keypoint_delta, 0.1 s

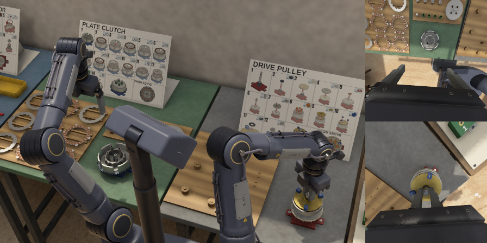R 319 1306 994, 0 100 0, 46 0 -89, 18. L -373 1076 1198, 0 100 0, 93 0 -37, 110. Base. Camera 1432, -4 70 72, 100 6 0

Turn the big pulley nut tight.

R501500501517501485482501512 L500500500 B500500500
